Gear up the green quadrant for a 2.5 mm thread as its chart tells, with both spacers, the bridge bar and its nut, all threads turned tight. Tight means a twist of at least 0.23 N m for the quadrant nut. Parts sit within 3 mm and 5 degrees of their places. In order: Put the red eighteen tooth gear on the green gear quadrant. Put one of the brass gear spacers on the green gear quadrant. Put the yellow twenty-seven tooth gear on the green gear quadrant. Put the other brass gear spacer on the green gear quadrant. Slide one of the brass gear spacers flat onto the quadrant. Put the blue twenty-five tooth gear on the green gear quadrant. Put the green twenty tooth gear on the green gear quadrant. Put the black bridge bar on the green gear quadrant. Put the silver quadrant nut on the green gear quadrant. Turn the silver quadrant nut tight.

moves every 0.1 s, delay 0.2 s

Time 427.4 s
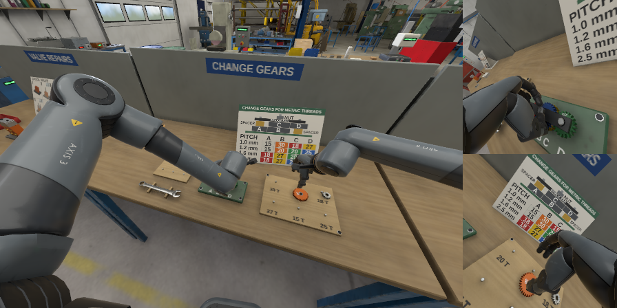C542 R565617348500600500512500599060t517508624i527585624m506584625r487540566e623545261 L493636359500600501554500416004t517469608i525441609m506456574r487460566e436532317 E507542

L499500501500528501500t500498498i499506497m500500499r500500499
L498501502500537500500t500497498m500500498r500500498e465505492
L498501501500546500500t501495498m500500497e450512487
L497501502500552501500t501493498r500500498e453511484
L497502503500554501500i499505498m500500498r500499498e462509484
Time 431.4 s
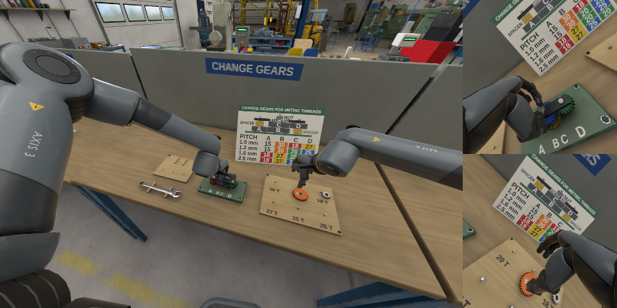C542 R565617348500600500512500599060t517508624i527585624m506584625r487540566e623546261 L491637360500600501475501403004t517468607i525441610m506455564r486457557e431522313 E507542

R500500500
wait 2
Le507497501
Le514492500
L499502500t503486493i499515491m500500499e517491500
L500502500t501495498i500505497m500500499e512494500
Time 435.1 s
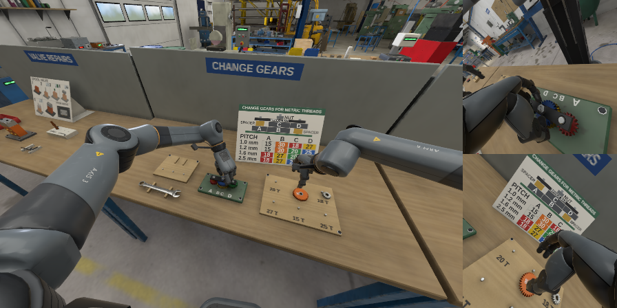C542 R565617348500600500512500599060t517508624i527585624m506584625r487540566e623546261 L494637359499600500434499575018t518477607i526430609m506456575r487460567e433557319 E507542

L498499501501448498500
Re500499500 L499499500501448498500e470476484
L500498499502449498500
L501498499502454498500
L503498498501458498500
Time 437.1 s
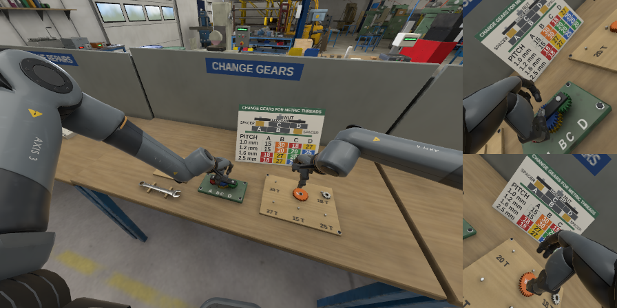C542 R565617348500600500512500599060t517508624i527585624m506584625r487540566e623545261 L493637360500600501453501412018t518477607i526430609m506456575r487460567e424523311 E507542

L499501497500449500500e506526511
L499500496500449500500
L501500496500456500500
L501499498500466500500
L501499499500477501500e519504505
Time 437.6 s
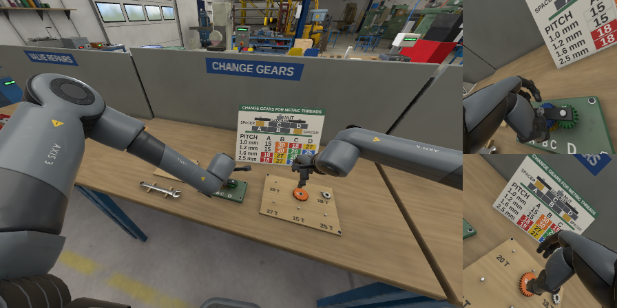C542 R565617348500600500512500599060t517508624i527585624m506584625r487540566e623545261 L493636359501600501531500405018t518477607i526430609m506456575r487460567e428532315 E507542

L501499500500486501500
L501500500501493500500
hold
L500500500500500500500
hold
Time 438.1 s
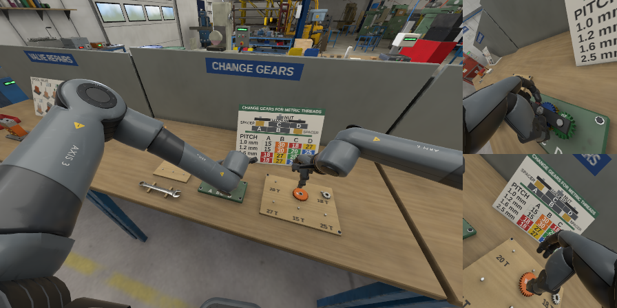C542 R565617348500600500512500599060t517508624i527585624m506584625r487540566e623545261 L493637359500600501560501420018t518477607i526430609m506456575r487460567e436535318 E507542

L500499500500499500500t500497500i500503499
L500500500500494500500t500495500i500505499
L501501500500490500500i500505500
L501501499500491500500i500505500
L500500500500494500500i500505500
L500500499500497500500t500498500i500505500
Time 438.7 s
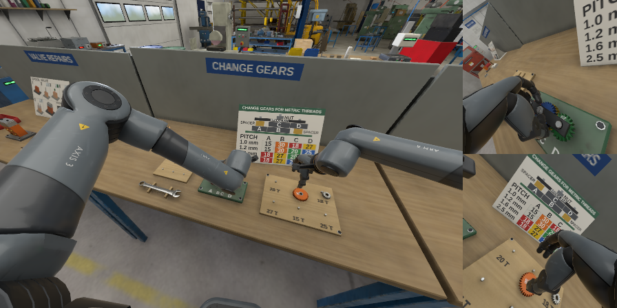C542 R565617348500600500512500599060t517508624i527585624m506584625r487540566e623545261 L493637359500600501567501426011t518473607i526435609m506456575r487460567e438536318 E507542

Lt500498500i500505500
L500500500t500497500i500502500
L500500500500501500500t499497500i500500499
L500500500500508500500t499497500i500499500
L500500500500518500500t500496500e490492497
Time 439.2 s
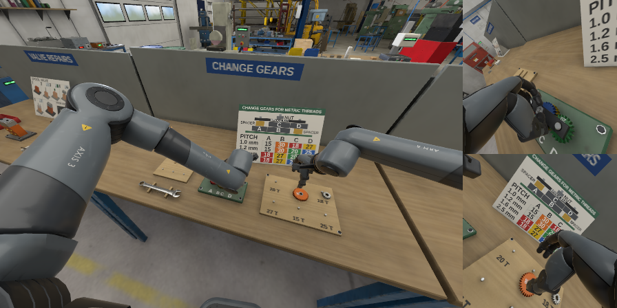C542 R565617348500600500512500599060t517508624i527585624m506584625r487540566e623545261 L493637359500600501570501429005t518470608i525440609m506456575r487460567e439536319 E507542

L499500501500528500500t500496500
L499500502500537501500t500499500
L498501503500545501500t501494497i499507497m500500499r500500499
L497501504500551501500t502487493i499513493m500500497r500500497e456500486
L496501504500554501500t503480489i499517489e452508483
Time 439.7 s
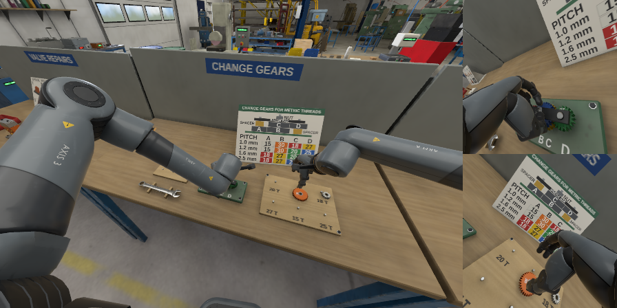C542 R565618348500600500512500599060t517508624i527585624m506584625r487540566e623545262 L493637359500600500528501404004t517468609i525439609m506456575r487460567e431533317 E507542

L496501505500553500500i499514491m500500497r500500497e462507484
L496501506500553500500t504479489i499515491m500500497r500500497e478498488
L497501508501553501500i499514491m500500497r500500497e495491495
L498501509501553501500m500500497r500500497
L499500510501553501500e523491509
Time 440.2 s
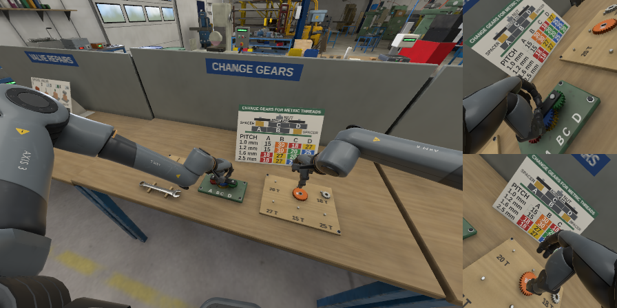C541 R565617348500600500512500599060t517508624i527585624m506584625r487540566e623545262 L494637359500600500433500426001t514468608i525445608m506456570r487460562e413534311 E507542

L500500511501554500500m500500497r500499497e526503513
L502500511500553501500e521520514
R501502503 L504500510501553501500e520535516
R502502503 L504501510501553502500m500500497r500499499e525537515
L506501509501553502500
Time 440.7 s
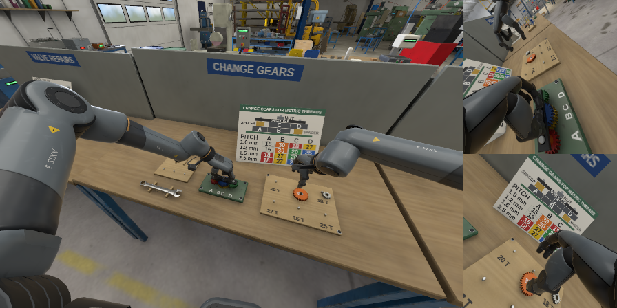C541 R565617348500600500512500599060t517508624i527585624m506584625r487540566e623546262 L494637358500600500402500518002t514468609i525445608m506456566r487459558e423534315 E507542

L508501508500553502500
L509501506500554501500e550527510
R503502502 L510502505501554501500
L510501503501553501500
L511501501500554501500e543513498
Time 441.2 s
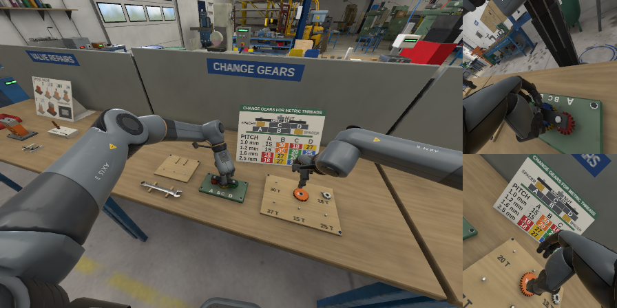C542 R566617348500600500512500599060t517508624i527585624m506584625r487540566e624545262 L493637359500600500463500593001t514467608i525444608m506456564r487458557e441549321 E507542

L511502499500554501500
L511501497500555501500
R501500500 L510501495500554501500
L509502494499554501500
R501500499 L507502493499554501500e505478498
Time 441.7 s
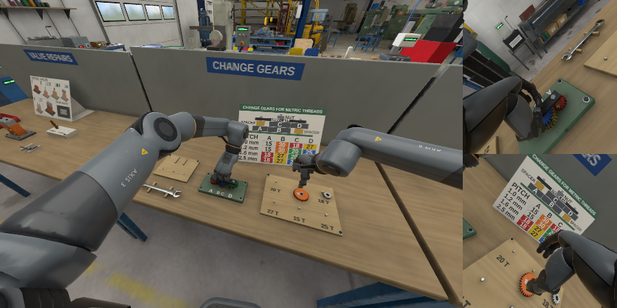C542 R566617347500600500512500599060t517508624i527585624m506584625r487540566e624545260 L492637359500600502559499581000t514466608i525444608m506456564r487458557e459550319 E507542

L506501492499552501500
L505501492500545501500
R499499498 L502501491500536501500
L501501491499526501500
R499498499 L500501492499518500500
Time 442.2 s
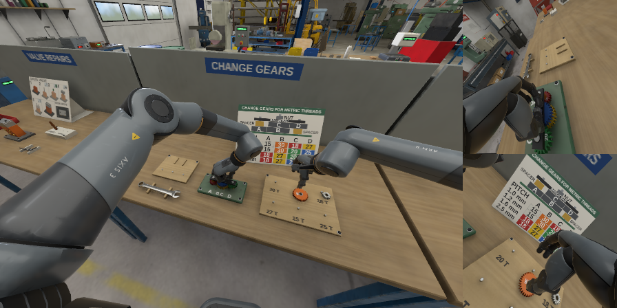C542 R565618347500600500512500599060t517508624i527585624m506584625r487540566e623545261 L492638359500600502600500502000t514465607i525444608m506456564r487458557e460538318 E507542

L499501492499509500500
L499501492499503500500
hold
hold
L498501492500508500500
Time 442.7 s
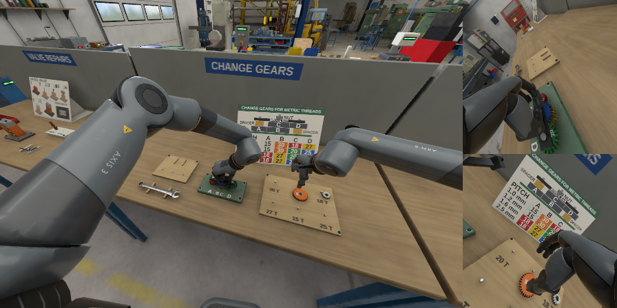C542 R565618348500600500512500599060t517508624i527585624m506584625r487540566e622546261 L492638359500600501598500480000t514465607i525444608m506456564r487458557e459533317 E507542

R499498497 L498501492500516500500
L497501492500518501500
L497502493499518501500
R500499498 L497502493499518500500
L497502494500519500500
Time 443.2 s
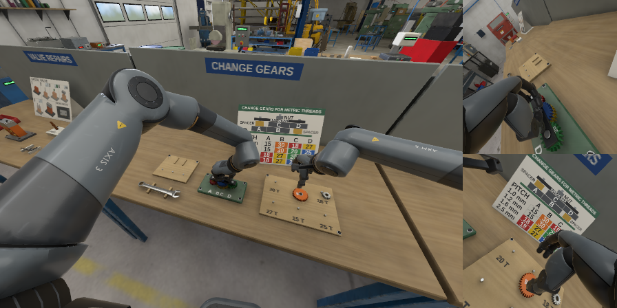C542 R564618348500600500512500599060t517508624i527585624m506584625r487540566e622546261 L492638359500600501591501459000t514465608i525444609m506456564r487458557e458530317 E507542

R499498498 L496502494500519501500
L496502495500518501500
L495502495499518500500
L494502496499519500500e485496500
L494502496500519501500e485497500
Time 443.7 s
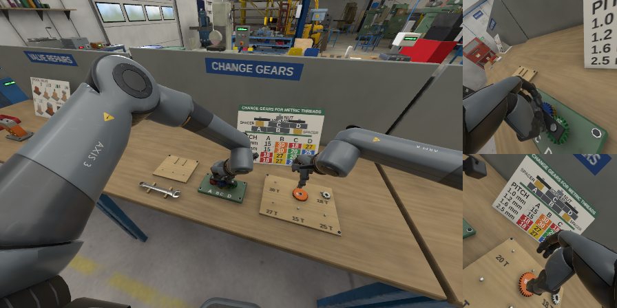C542 R565618347500600500512500599060t517508624i527585624m506584625r487540566e622545261 L492638359500600501572501430000t516465608i525443609m506456564r487458557e455525316 E507542

L494502497500518500500
L494502497500518500500
L494502498500519501500
L494503498500519501500e485498499
L494503499500518500500e479502500
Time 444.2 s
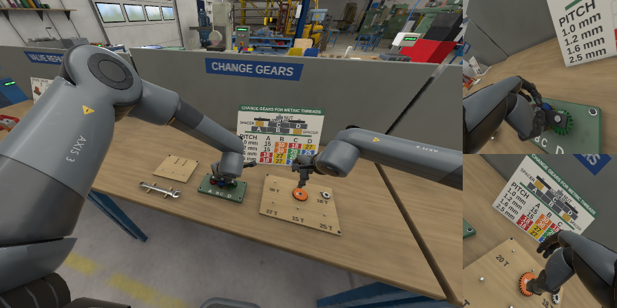C542 R565618348500600500512500599060t517508624i527585624m506584625r487540566e622545261 L492638359500600501543501410000t519466608i525442609m506456564r487458557e449522315 E507542

L493503499500518500500e481500499
L494503500500519500500t499482489i499516488m500499500r500499499e484498498
L494503500500519501500e481501498
L492501504501518501500t499483491i499509495e477504498
L492500505500518500500e479501497
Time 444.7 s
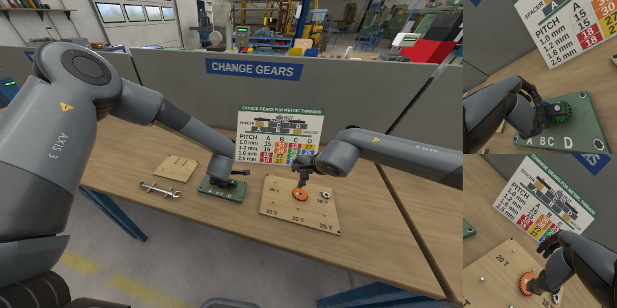C542 R565618348500600500512500599060t517508624i527585624m506584625r487540566e622545262 L493638358500600500509500400000t521463606i524450604m506455563r486457557e441522315 E507542

L492500505500516500500
L492501505500510500500t499483491i499511494
Li499511493
L492501506t499482490i499512492
hold
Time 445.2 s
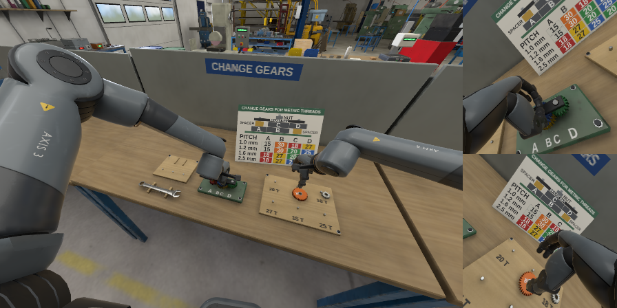C542 R565617348500600500512500599060t517508624i527585624m506584625r487540566e622545262 L493638358500600500482500402000t521461607i524450606m506455564r486457556e434522314 E507542

Lt500483491
L492500506t499490495i500505496m500501502r500501502
L492499507t497504499i501491501m500502507r500503506
Lt496513500i501484502m500500508r500501506
Lt495515501i502483503m500499507r500502507
L494500503500496500500t494513501i501488502m500500505r500501505
L499499500500493499500t498506501r500501504
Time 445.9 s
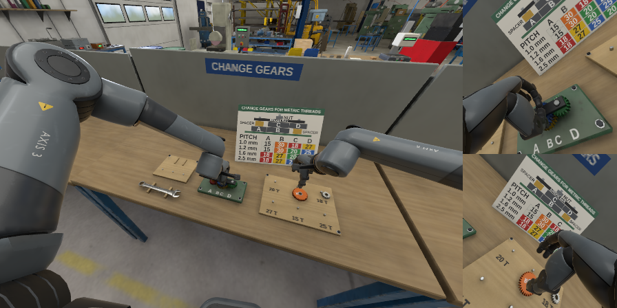C542 R565618348500600500512500599060t517508624i527585624m506584625r487540566e622545261 L492638359500600500482500402000t522466607i525443607m506456569r487459561e433522314 E507542

R501500499 L502499499500487499500t500501500
L503500498500480500500m500500501
R502501499 L503500499500471500500
L501500499500462499500
L500500498500454499500
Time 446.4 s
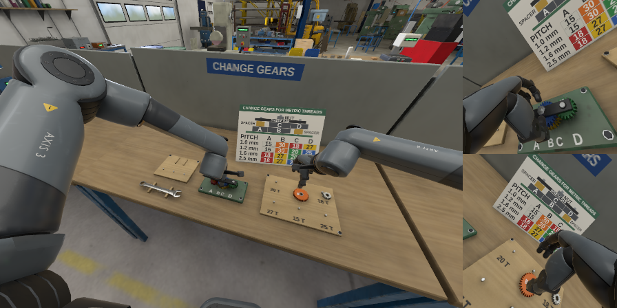C542 R565618348500600500512500599060t517508624i527585624m506584625r487540566e623545261 L492637359500600501502501400017t517477608i526431609m506456574r487460567e436523314 E507542

R499499501 L500500498499449499500
L501501498499447499500e527521507
R499500501 L501501498499447500500
L501500499499447500500
L501500499500448499500
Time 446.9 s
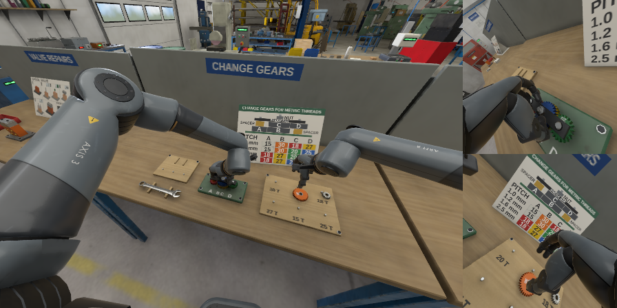C542 R565618348500600500512500599060t517508624i527585624m506584625r487540566e623545261 L492637359501600501578500437017t517477608i526431609m506456575r487460567e448531318 E507542

L501501499500448499500
L502501500499448499500
L501500500499449499500
L501500500500449499500
L501501501500448499500
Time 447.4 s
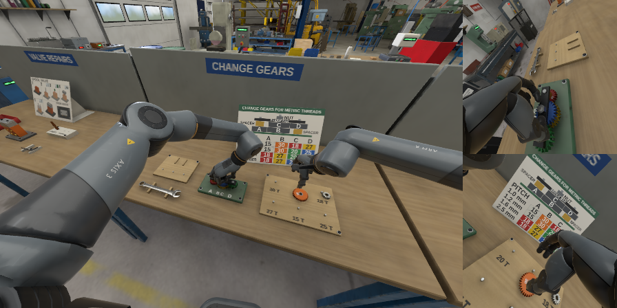C542 R565618348500600500512500599060t517508624i527585624m506584625r487540566e623546261 L493637358500600501595500532017t517477608i526431609m506456575r487460567e456547320 E507542

L500501502500448499500
L500500502500448499500
L500500502501448499500
L499500502501447499500
L499500502500449498500e457497499
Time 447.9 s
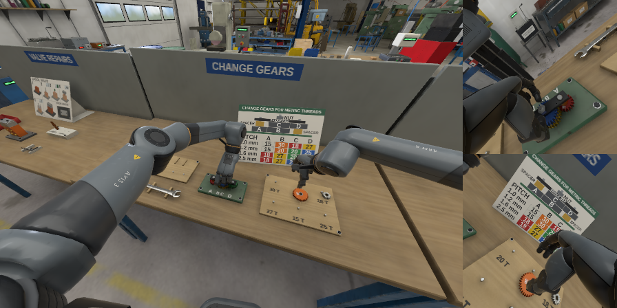C542 R565618348500600500512500599060t517508624i527585624m506584625r487540566e623546261 L494637358500600500525500597017t517477608i526431609m506456575r487460567e453560320 E507542

L499500502500457498500
L500499502501467499500
L500500501501477499500
L500500500500486499500
L500500500500494499500
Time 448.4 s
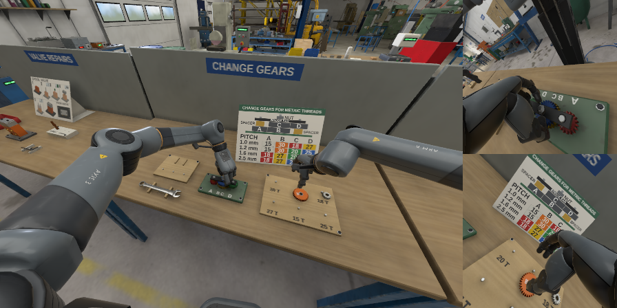C542 R565618348500600500512500599060t517508624i527585624m506584625r487540566e623545261 L494637359499600500443499582017t517477608i526431609m506456575r487460567e433560319 E507542

hold
hold
L500500500500494500500t500497500i500503500
L500501499500489500500t500495500i500505500
L500501499501490500500i500505500
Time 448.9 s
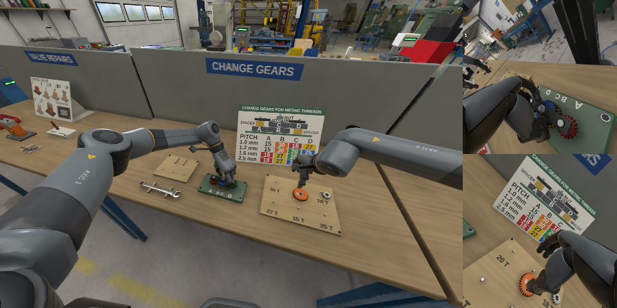C542 R565618348500600500512500599060t517508624i527585624m506584625r487540566e623546261 L494637360500600500433500574017t517477608i526431609m506456575r487460567e429559318 E507542

L500500500501494499500t500497500i500505500
L499500500500497499500i500505500
L500500500t500498500i500505500
Lt500498500i500505500
L500500500500502500500t500497500i500503500
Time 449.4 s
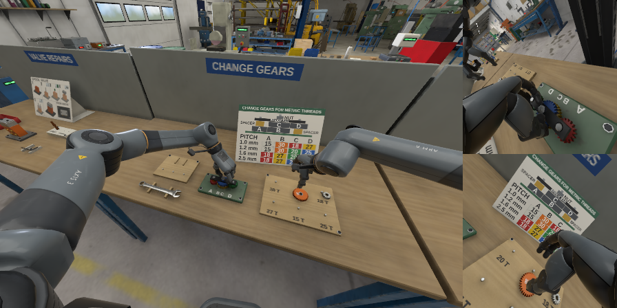C542 R565618348500600500512500599060t517508624i527585624m506584625r487540566e623546261 L494637360500600501423500564008t517472608i525438609m506456575r487460567e425559317 E507542

L500500500500509501500t500497500i500500499
L500500499500517501500t500498498i500504497
L500501499500528501500m500500498r500499498
L500501499500537501500t500498498i499506498m500500497
L500501499500544501500t500497499r500500498
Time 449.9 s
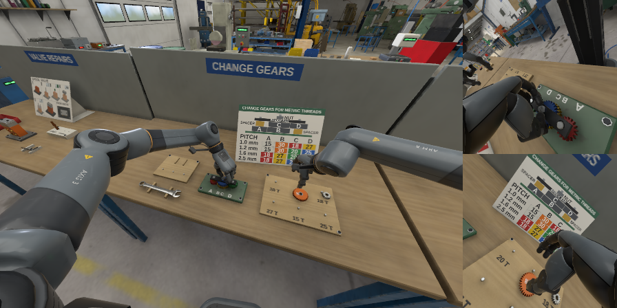C542 R565618348500600500512500599060t517508624i527585624m506584625r487540566e623546261 L495637359500600501432500574005t517469608i525440609m506456575r487460567e429559318 E507542

L499501499500550501500t500496499m500500498r500500498
L499501499501553502500t501495498i500507497m500500498r500500498
L499501500501552502500
L499501500500544501500t501495498i499508496r500500498
L498501501500534501500m500500499
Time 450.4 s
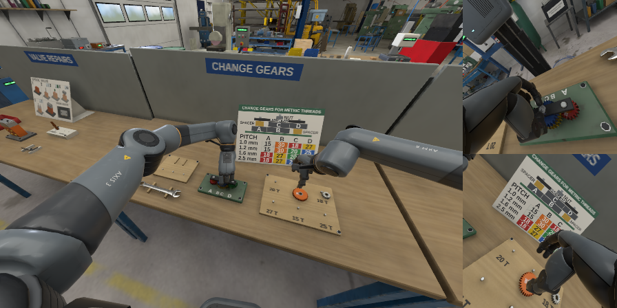C542 R565618348500600500512500599060t517508624i527585624m506584625r487540566e623546262 L494637358501600501510499599004t517469607i525441609m506456571r487459564e449560320 E507542

L497501502501526501500t500494498i499510495
L497501504501518501500t501495498m500500498
L497501505500510501500t501495498i499511494r500499499
Lt502494498
Li499512493m500500499
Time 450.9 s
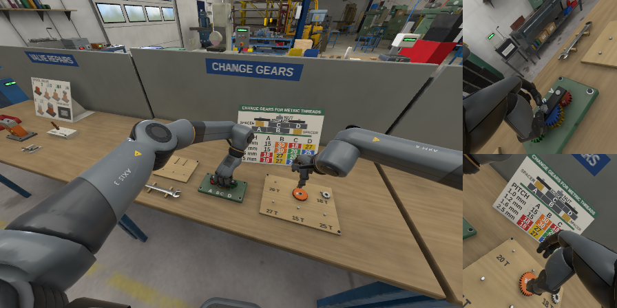C541 R565617348500600500512500599060t517508624i527585624m506584625r487540566e623546262 L494637357500600500565500576002t517467606i525441609m506456570r487459562e456556321 E507542

Lt502493498i499513493r500500499
L497501506501501500500t502493497i499513492
L497501506501508500500t502492497i499514492m500500499r500500499
L497501506501515500500t502492496i499514491
L497501506501518500500t502491496i499515491r500500499
L497501507501518500500i499516490m500500499
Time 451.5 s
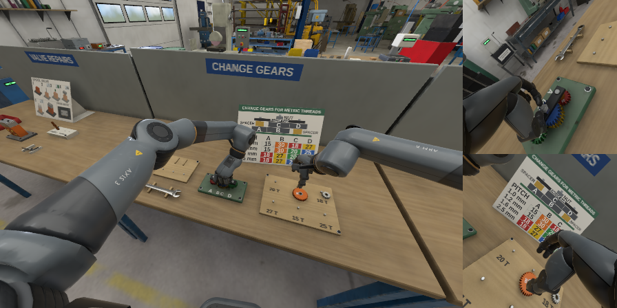C541 R565617348500600500512500599060t517508624i527585624m506584625r487540566e623546262 L494637357500600500570500571002t517467607i525441610m506456568r487459560e456555321 E507542

L500502503500497500500t502490496
L501501504t502491496m500499499r500499499
Lt502491496i499515491m500499499
Li499515491
R502501501 L502500506t502493497i499516491m500500499r500500499
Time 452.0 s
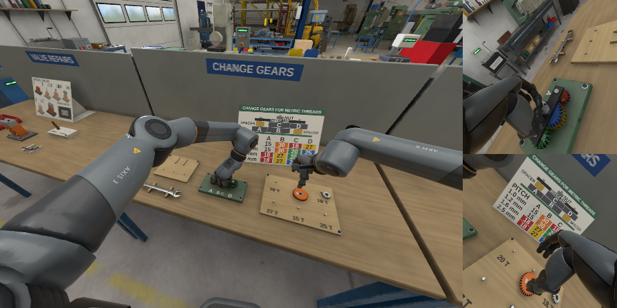C541 R565617348500600500512500599060t517508624i527585624m506584625r487540566e623546262 L494638356499600499577501563000t518458603i525446608m506456566r487458559e457553321 E507542

L502500506500502499500t502492496i499517490
L502501507500508499500t502491495i499518489m500500499r500500499
L502501509501513500500t502490494i498519487m500500499
L503501509501510500500t502489494m500500499
L501502503500499500500i498520487m500500499r500500499
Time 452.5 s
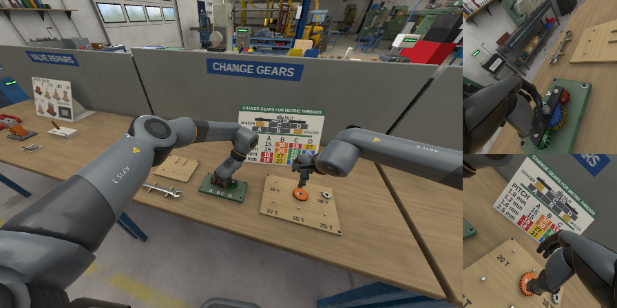C541 R565617348500600500512500599060t517508624i527585624m506584625r487540566e623546262 L494637356500600499580501560000t518457604i525446609m506455565r487458558e457553321 E507542

hold
Lt503488492i498519487
hold
hold
R500501502 L502500505i499517487r500499500
